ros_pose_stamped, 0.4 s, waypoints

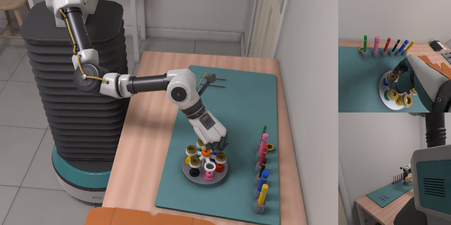R 524 -601 98, 16 14 -98, 68 -73 1, 14, tips 15 26 124, 15 65 126, 7 45 65, -10 42 57, -21 41 52. Base. Camera 395 -1373 970, -2 72 -69, 100 2 0
pose: {position: {x: 0.5244, y: -0.6011, z: 0.0978}, orientation: {x: -0.925, y: -0.366, z: -0.100, w: 0.036}}
gripper: {position: 0.0139}
thumb: {thumb_x: 0.0154, thumb_y: 0.0259, thumb_z: 0.1240}
index: {index_x: 0.0150, index_y: 0.0648, index_z: 0.1256}
middle: {middle_x: 0.0067, middle_y: 0.0449, middle_z: 0.0649}
ring: {ring_x: -0.0100, ring_y: 0.0421, ring_z: 0.0572}
little: {little_x: -0.0213, little_y: 0.0408, little_z: 0.0520}
base: {forward: 0.0000, left: 0.0000, turn_left: 0.000}

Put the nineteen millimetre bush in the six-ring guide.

pose: {position: {x: 0.5245, y: -0.6004, z: 0.0951}, orientation: {x: -0.925, y: -0.366, z: -0.100, w: 0.036}}
gripper: {position: 0.0000}
thumb: {thumb_x: 0.0155, thumb_y: 0.0329, thumb_z: 0.1228}
index: {index_x: 0.0161, index_y: 0.0573, index_z: 0.1237}
middle: {middle_x: 0.0067, middle_y: 0.0450, middle_z: 0.0652}
ring: {ring_x: -0.0101, ring_y: 0.0420, ring_z: 0.0570}
little: {little_x: -0.0209, little_y: 0.0408, little_z: 0.0521}
base: {forward: 0.0000, left: 0.0002, turn_left: 0.000}
